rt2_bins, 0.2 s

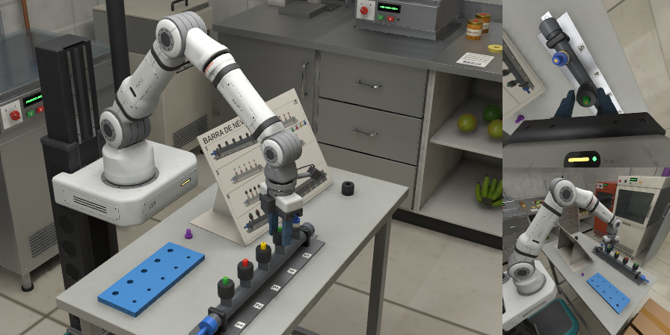R 625 -121 96, -1 0 -100, 89 -45 -1, 43. Camera 1303 -1326 987, -47 75 -46, 85 53 -1

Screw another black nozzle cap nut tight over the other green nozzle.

0 128 128 128 130 127 194 155
